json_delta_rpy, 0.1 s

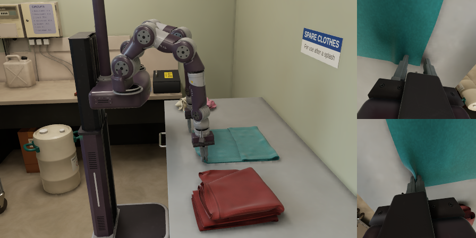R 388 -263 815, 8 0 -100, 100 4 8, 5. L 378 46 820, 6 0 -100, -100 1 -6, 42. Base. Camera 207 -1519 1534, 5 92 -38, 100 -6 -2

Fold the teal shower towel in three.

{"right": {"grip": 0.03}, "left": {"position": {"x": -3.4, "y": 0.3, "z": 4.2}, "rotation": {"roll": 0.1, "pitch": 0.2, "yaw": -0.1}}}
